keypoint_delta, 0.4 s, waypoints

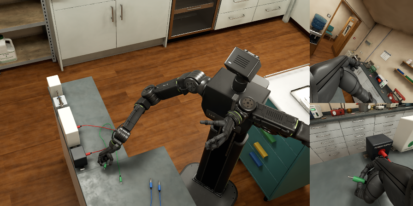R -152 1631 986, 7 75 -66, -95 25 19, 1, tips 14 28 90, 17 46 92, 6 37 53, -8 34 48, -18 34 43. L 254 1004 764, -98 18 -11, -11 -1 99, 81, tips 13 10 103, 18 -89 104, 3 -90 105, -11 -90 102, -24 -88 86. Base. Camera 1670, 5 74 67, 100 -7 0

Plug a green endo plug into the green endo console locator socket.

R468498581487480479500485483t502512494i501488493m500500500r500500500l500501499 L499500500 B500500500
